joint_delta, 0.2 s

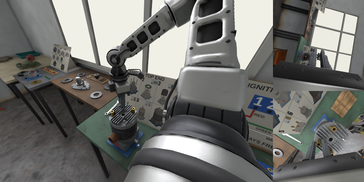R joints -8 133 -9 125 -60 53 153, 322 -359 212, 1 0 -100, -78 62 -1, 21. L joints 14 46 -2 84 -47 72 9, 480 269 220, 36 -93 0, 0 0 100, 13. Torso joints 484. Base. Head -60 34. Camera 84 -77 525, 41 -72 -57, -87 -50 0

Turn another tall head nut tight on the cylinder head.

R503488504500490511451500 L500500500501500500500500 E501500
